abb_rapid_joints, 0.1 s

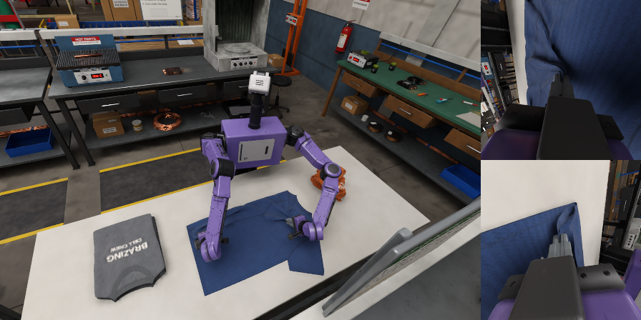R joints 110 -6 -19 72 37 -104 99, 435 -344 852, -73 -15 -67, -66 -14 74, 3. L joints 78 28 84 69 74 132 -84, 441 128 856, -73 -15 -67, 66 14 -74, 4. Torso joints 727. Base. Camera 1033 -362 1909, -71 22 -67, 23 97 7
T_ROB_R: MoveAbsJ [110.2,-6.0,-19.3,71.7,37.0,-104.1,98.6], vmax, fine, tool0;
T_ROB_R: g_MoveTo 3.1;
T_ROB_L: MoveAbsJ [78.1,27.8,83.8,68.7,74.3,131.9,-84.3], vmax, fine, tool0;
T_ROB_L: g_MoveTo 4.4;
Set_torso [727.4];
Set_base [0.0,0.0,0.0];

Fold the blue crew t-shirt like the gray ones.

T_ROB_R: MoveAbsJ [109.8,-5.9,-19.3,70.9,37.3,-105.3,99.3], vmax, fine, tool0;
T_ROB_R: g_MoveTo 18.1;
T_ROB_L: MoveAbsJ [78.1,27.9,84.0,68.6,74.4,131.9,-84.0], vmax, fine, tool0;
T_ROB_L: g_MoveTo 13.4;
